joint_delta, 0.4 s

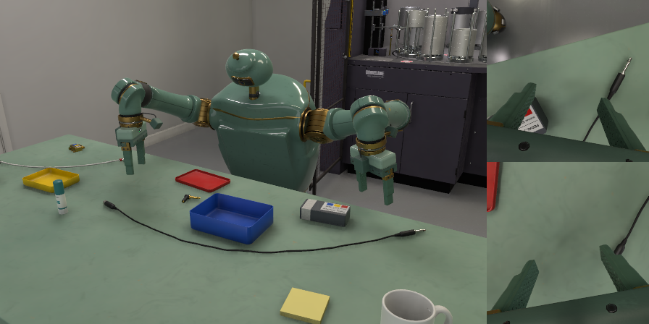R joints 141 20 -101 62 -110 121 -109, 685 -153 916, 3 1 -100, 94 33 3, 80. L joints 154 61 -117 71 159 -147 31, 568 513 905, -15 11 -98, 57 82 0, 80. Torso joints 67. Camera 1623 710 1387, -82 -44 -36, -46 88 -3

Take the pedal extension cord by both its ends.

R454451535335450389709500 L392432625268382480221500
